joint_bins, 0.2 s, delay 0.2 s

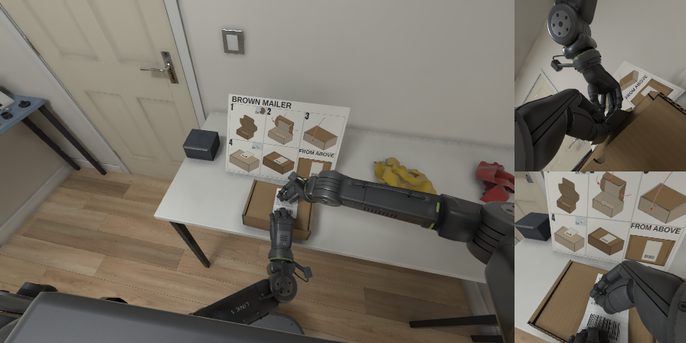R joints 63 38 -94 105 43 -46 106, 474 -16 112, -20 60 -77, 93 -12 -34, 0, tips 11 40 101, 20 40 104, 3 41 106, -10 55 102, -23 43 92. L joints -3 4 -57 90 -99 -62 93, 424 -30 97, 84 12 -54, -54 5 -84, 0, tips 13 -34 105, 18 -42 105, 3 -42 105, -10 -38 102, -23 -40 92. Torso joints 820. Base. Head 8 52. Camera 127 10 683, 61 9 -79, 14 -99 0

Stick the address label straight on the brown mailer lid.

127 128 128 127 127 129 127 0 128 128 128 128 128 128 128 128 128 128 128 128 128 128 128 129 133 127 131 130 134 129 0 128 128 128 128 128 128 128 128 128 128 128 128 128 128 128 128 128 128 128 128 128
